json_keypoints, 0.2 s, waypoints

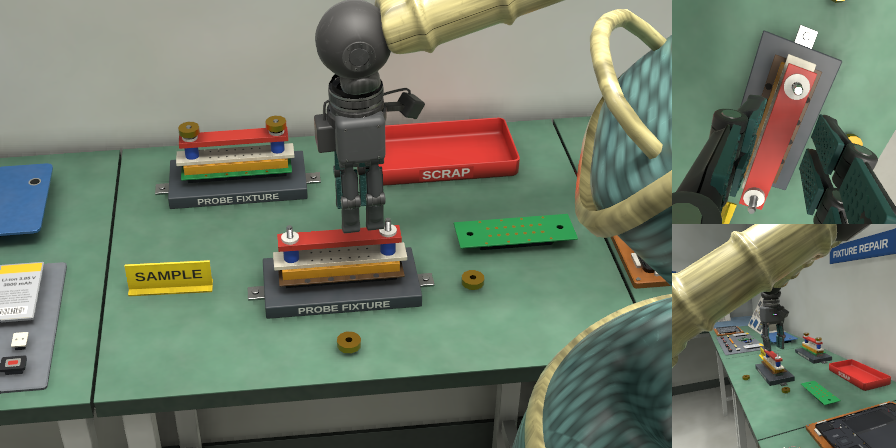R 664 -120 133, -1 -1 -100, -89 45 0, 40. Camera -243 524 963, 66 -44 -61, -57 -82 -3
{"arm": {"points": [665.2, -119.4, 253.0, 691.1, -134.0, 133.0, 637.6, -106.8, 133.1]}}

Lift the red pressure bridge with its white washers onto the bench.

{"arm": {"points": [671.4, -111.0, 252.7, 696.7, -125.8, 132.6, 644.7, -95.8, 132.9]}}
